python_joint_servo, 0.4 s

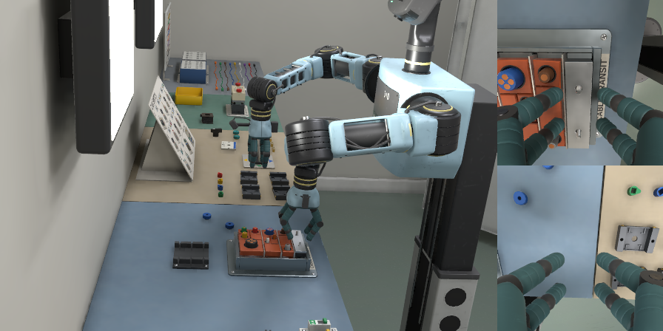R joints 82 76 -93 121 -97 82 -46, 393 -298 1047, -1 0 -100, 4 -100 0, 31, tips 19 -23 131, 19 24 131, -19 23 131, -19 -23 131. L joints 86 11 -116 113 -106 68 -74, 297 -10 957, 2 1 -100, -100 0 -2, 33, tips 19 25 130, 19 -25 130, -19 -25 130, -19 26 131. Torso joints 844. Base. Camera 567 1490 1722, -8 -93 -36, -100 6 6
right.servo_j([1.426, 1.321, -1.627, 2.118, -1.699, 1.424, -0.807])
right.gripper.move(0.031)
right.move_thumb(0.019, -0.023, 0.131)
right.move_index(0.019, 0.024, 0.131)
right.move_middle(-0.019, 0.023, 0.131)
right.move_ring(-0.019, -0.023, 0.131)
left.servo_j([1.504, 0.194, -2.026, 1.980, -1.852, 1.186, -1.285])
left.gripper.move(0.033)
left.move_thumb(0.019, 0.025, 0.130)
left.move_index(0.019, -0.025, 0.130)
left.move_middle(-0.019, -0.025, 0.130)
left.move_ring(-0.019, 0.026, 0.131)
torso.move(0.844)
base.move(0.000, 0.000, 0.000)

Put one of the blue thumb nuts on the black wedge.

right.servo_j([1.378, 0.961, -1.631, 1.723, -1.719, 1.378, -1.054])
right.gripper.move(0.020)
right.move_thumb(0.019, -0.017, 0.130)
right.move_index(0.019, 0.015, 0.129)
right.move_middle(-0.019, 0.014, 0.129)
right.move_ring(-0.019, -0.014, 0.129)
left.servo_j([1.635, 0.479, -2.008, 2.177, -1.778, 1.205, -1.420])
left.gripper.move(0.037)
left.move_thumb(0.019, 0.027, 0.131)
left.move_index(0.019, -0.027, 0.131)
left.move_middle(-0.019, -0.027, 0.131)
